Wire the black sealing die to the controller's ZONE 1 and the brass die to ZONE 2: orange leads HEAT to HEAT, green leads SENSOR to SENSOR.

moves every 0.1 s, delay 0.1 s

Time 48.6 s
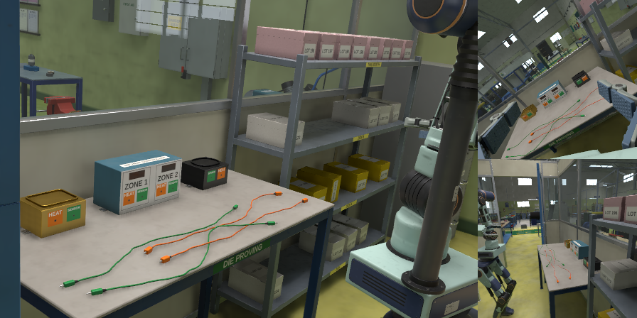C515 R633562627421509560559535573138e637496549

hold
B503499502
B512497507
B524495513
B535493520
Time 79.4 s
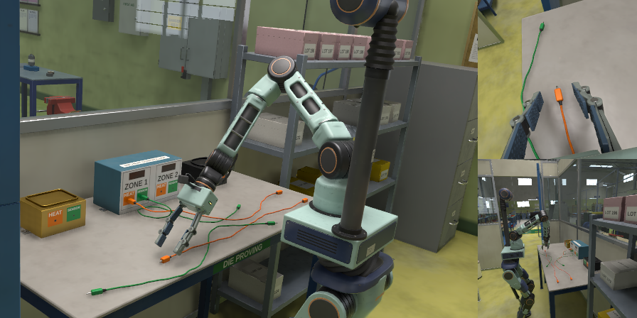C515 R468658592461574446419500558060e539538666

R499513498
R499507499
hold
hold
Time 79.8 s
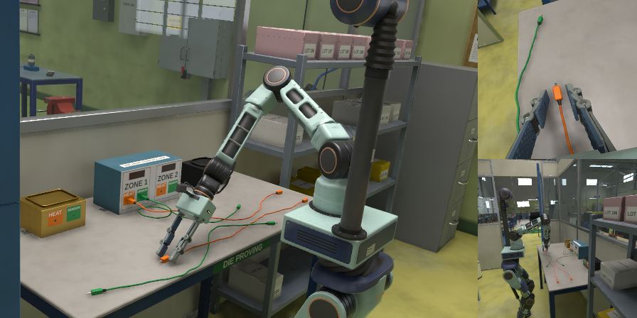C515 R468663591461574446419500558036e537546671

hold
R500500500500500500464
hold
hold
hold
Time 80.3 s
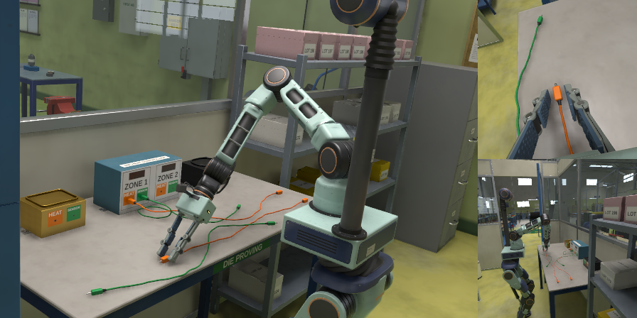C515 R468663591461574446419500558025e537546671

hold
hold
hold
hold
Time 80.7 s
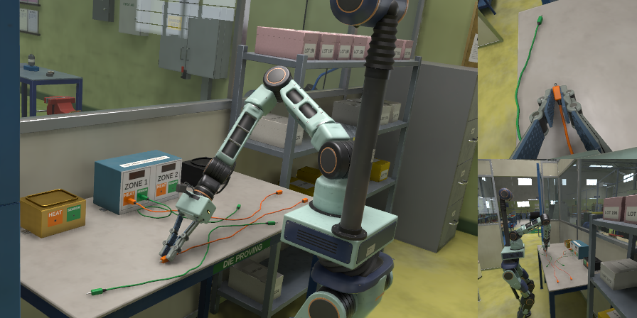C515 R468663591461574446419500558014e537546671

hold
hold
R498489500500504500500
R494478500500508500500
R489471501500512500500
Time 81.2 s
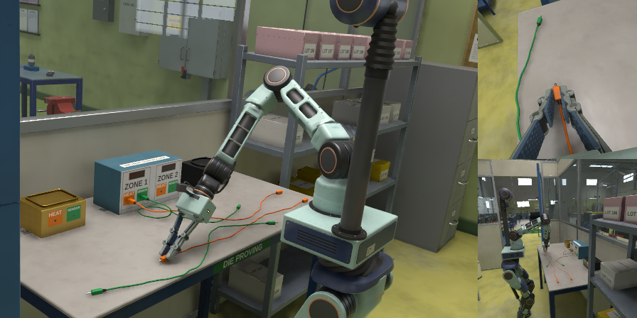C515 R467661590460574447420500560013e538545671

R483469501500516500500
R478478502500518500500e510520518
R473489503499518501500
R469496503499518501500
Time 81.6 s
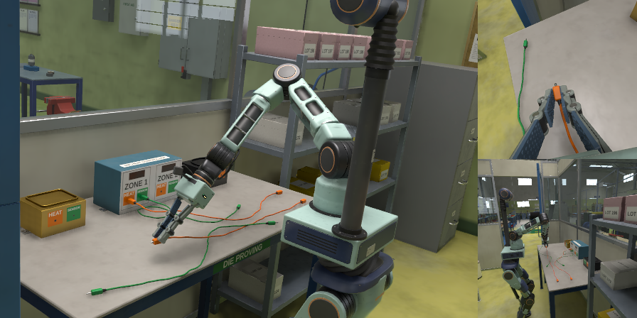C515 R461649591449575458436500577013e544546674

R469499502500518500500
R469500501500518500500
R469500502500518501500
R469501502500518501500
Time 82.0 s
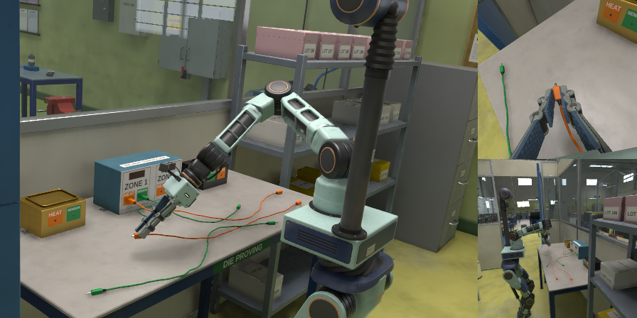C515 R447648593439575472459500591013e537559677

R469501501500518500500
R469500501500518500500
R470500502500518500500
R470501502500518500500
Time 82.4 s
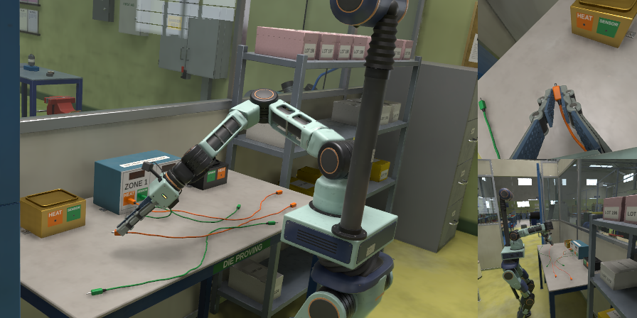C515 R433648594434574490485500599013e525565670

R470501502501518500500e474510475
R470501502501518500500
R469501502500518500500
R470501502500517500500
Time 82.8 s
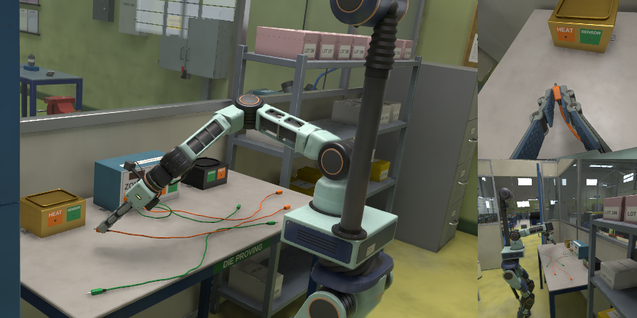C515 R419648595434575509513500599013e513569659

R470501502501517501500
R470501503501518501500
R470502505500517500500
R470505509500516500500
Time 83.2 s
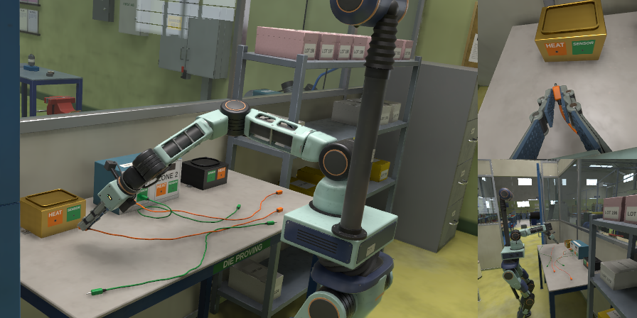C515 R406649597439575526539500592013e503573645

R471507513501515501500
R477509514501512501500
R482507513500508501500e494513484
R487504510500504501500e498510493
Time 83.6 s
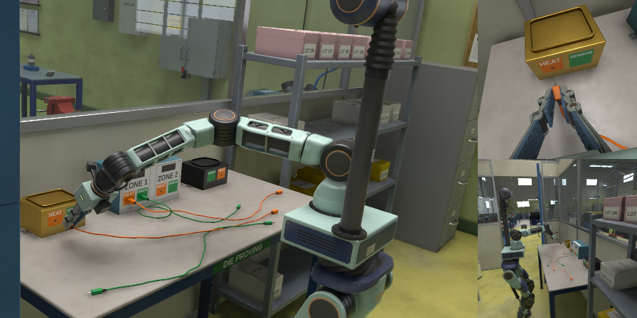C515 R394651602447575540559500581013e496578631

R491501507
R496500503
hold
hold
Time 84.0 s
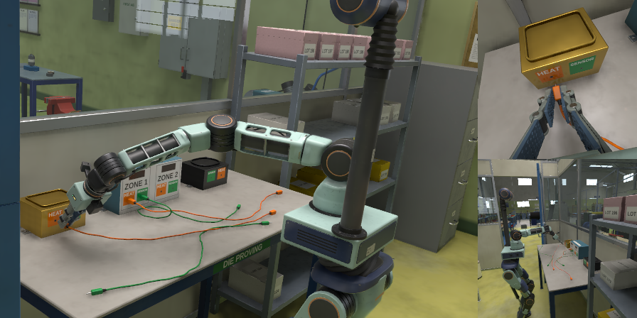C515 R390652605447574541562500578013e495581629

hold
R495499501
R491498503500499500500
R491499503
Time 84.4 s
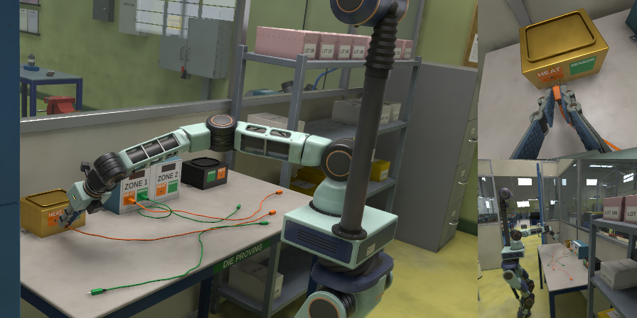C515 R389652606447574542562500579013e495581628

R493499503
R493499504
R493500505
R492500506501500501500
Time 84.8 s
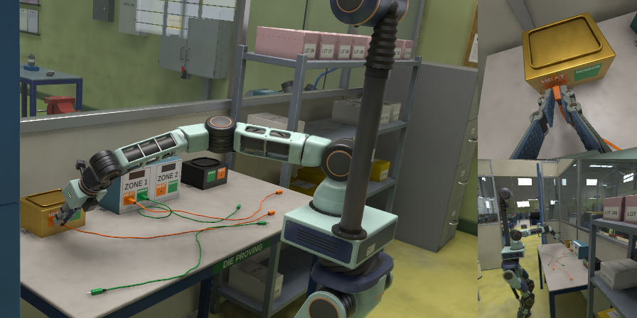C515 R386652607447574541561500579013e494582627

R490500508
R489500508501500503500
R490500508502500503500
R488500509
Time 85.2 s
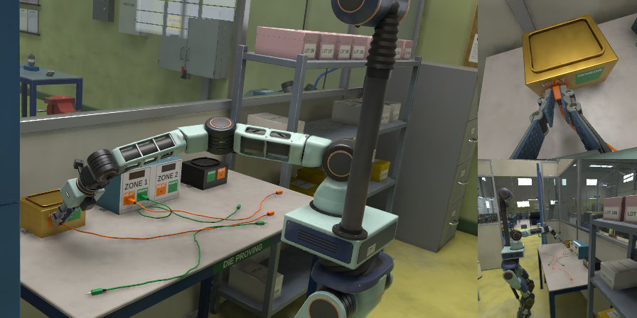C515 R384652608447574541561500579013e494583625

R486500510
R485500511501500504500
hold
hold
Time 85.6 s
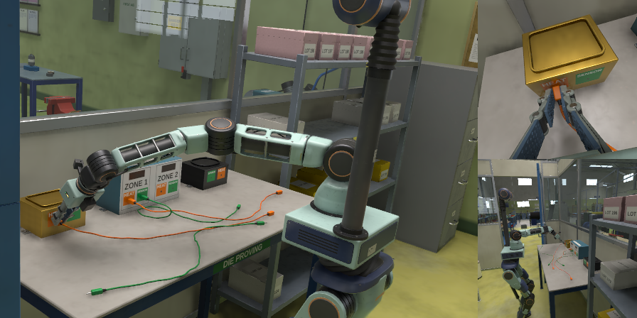C515 R384652608447574542561499579013e494583624

R486500511
R490500508501500503500
R494499505500500502500
R498499502500500501500
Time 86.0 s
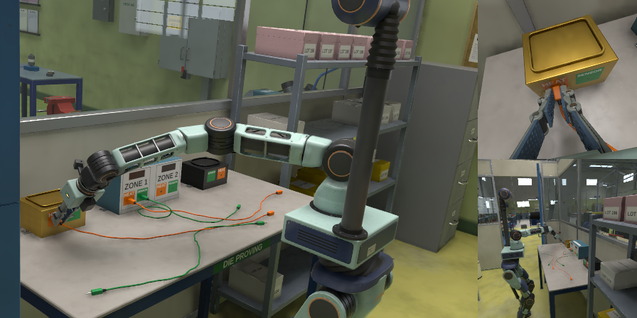C515 R384652608447574542561499579013e494583625

R502500500500500500500
R502500500
hold
hold
R502500499500500500522
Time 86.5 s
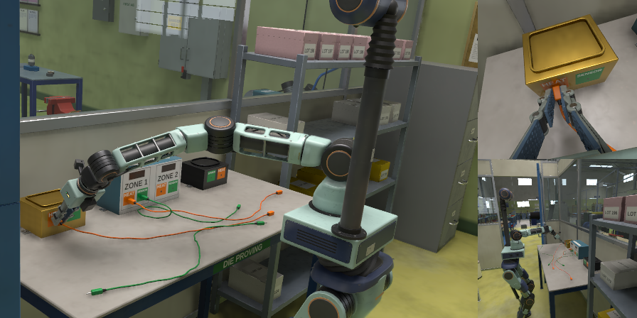C515 R384652608447574541561500579013e494582626

hold
hold
hold
R500500501
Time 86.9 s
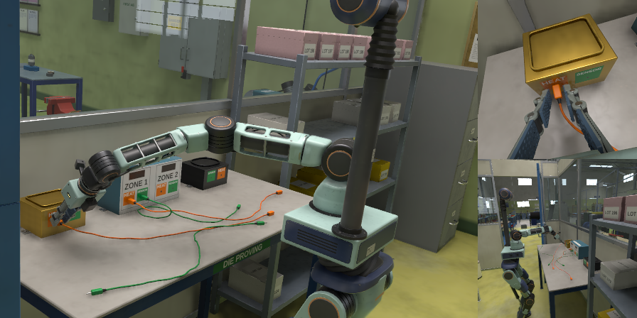C515 R385652607447574541561500579032e494582626

hold
hold
hold
R506492495500496500524
R513484489500492500500
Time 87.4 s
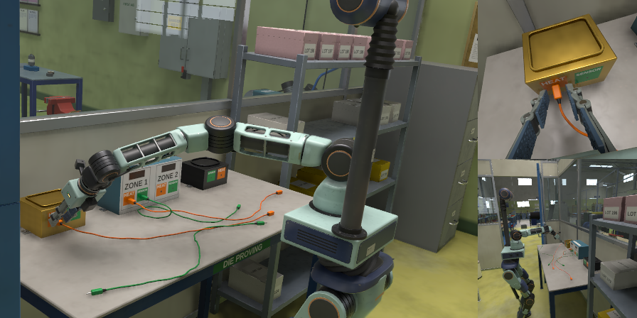C515 R385652608447574541561500579036e494582626

R522478482500488500500
R528480474499484500500e513481532
R531487469499482501500e512486528
R532496466500482501500e510490521
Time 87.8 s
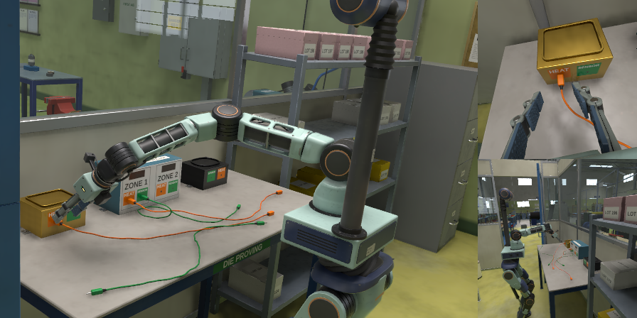C515 R394644600440574531546500589060e499574637

R532500463500482500500e508494516
R532502462500482500500
R532502463500482500500
R533503463500481500500
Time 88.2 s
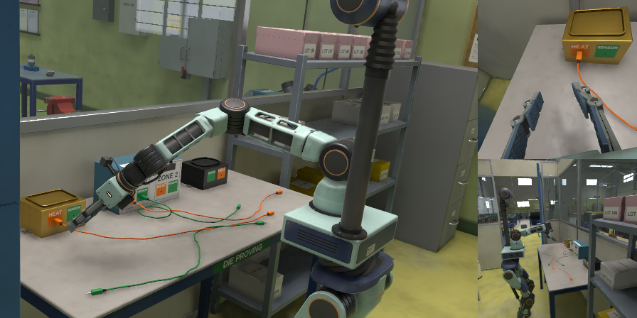C515 R408643584432572514520500598060e503570645

R533502463499481500500e505499509
R533502463499482500500e504502508
R533502463499482501500
R533503463499482501500
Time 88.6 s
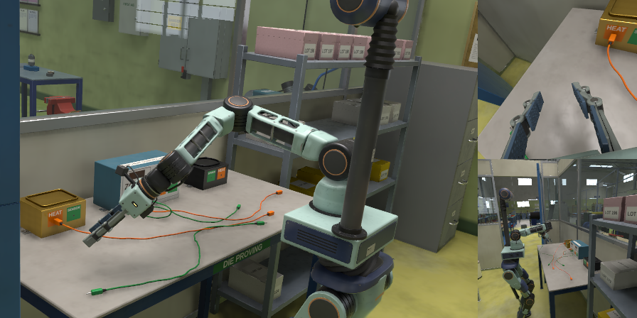C515 R422644567431572494491500600060e505569649

R532502464500482500500
R531503463500482500500e499501499
R521507466499482500500e498507499
R511511470499483500500
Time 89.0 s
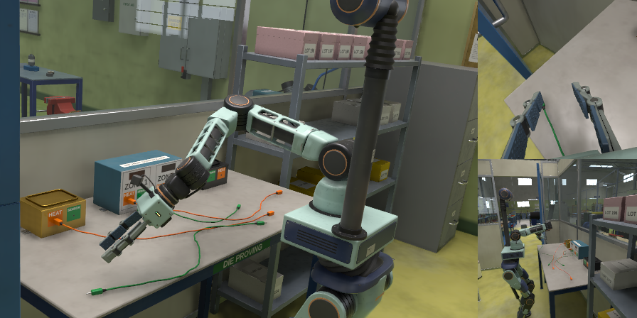C515 R436645550434571475465500594060e505569649

R498512478500487500500
R491511485500490500500
R492507494499495500500
hold
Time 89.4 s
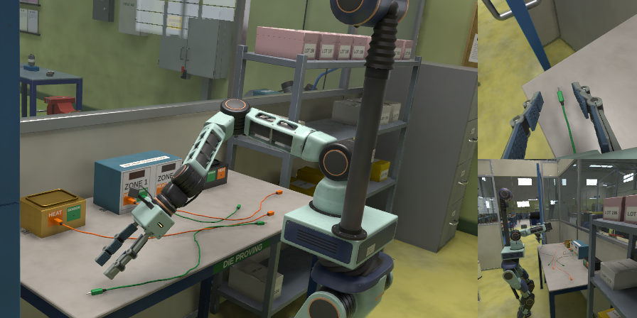C515 R436650540441571462446500584060e503572646

R500499500
hold
hold
hold
R499508500500500500476
